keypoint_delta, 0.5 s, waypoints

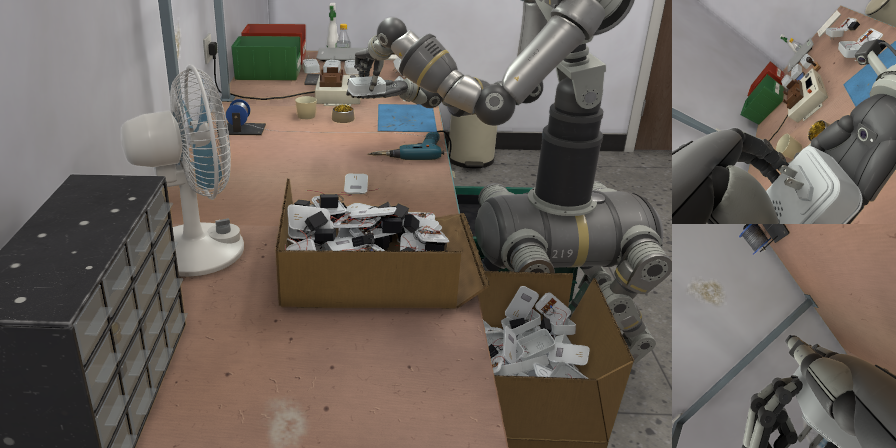R 91 551 1884, -51 -83 -23, -80 55 -22, 25, tips 47 87 62, 23 120 81, 3 129 86, -15 122 82, -33 103 72. L 81 580 1860, -21 97 11, 28 16 -95, 50, tips 13 -6 104, 19 -69 105, 6 -69 106, -9 -36 47, -18 -35 42. Camera 1533, 0 48 88, 100 1 0

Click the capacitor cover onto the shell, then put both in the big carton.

R500500500504496501496501499t500501500i500500500m501501500r500499501l500499500 L496503503504497508511506480t501486499i499506500m500507499r500501500l500500500
